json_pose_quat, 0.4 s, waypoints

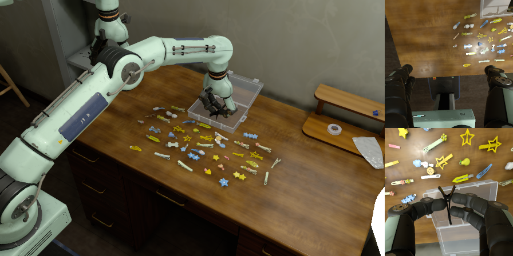R 788 -402 70, 11 -1 -99, 21 98 1, 7, tips 0 -17 159, 15 14 160, -15 13 161. L 604 -108 266, 0 0 -100, 0 -100 0, 152, tips 0 92 177, 15 -91 178, -15 -91 178. Camera -187 -892 997, 62 39 -68, 53 -85 0
{"right": {"position": [0.788, -0.402, 0.070], "rotation": [0.057, 0.104, 0.993, -0.001], "gripper": 0.007, "thumb": [0.000, -0.017, 0.159], "index": [0.015, 0.014, 0.160], "middle": [-0.015, 0.013, 0.161]}, "left": {"position": [0.604, -0.108, 0.266], "rotation": [0.000, 1.000, 0.000, 0.000], "gripper": 0.152, "thumb": [0.000, 0.092, 0.177], "index": [0.015, -0.091, 0.178], "middle": [-0.015, -0.091, 0.178]}}

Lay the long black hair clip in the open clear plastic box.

{"right": {"position": [0.829, -0.366, 0.054], "rotation": [0.067, 0.072, 0.995, 0.001], "gripper": 0.000, "thumb": [0.000, -0.016, 0.157], "index": [0.015, 0.011, 0.158], "middle": [-0.015, 0.011, 0.160]}}
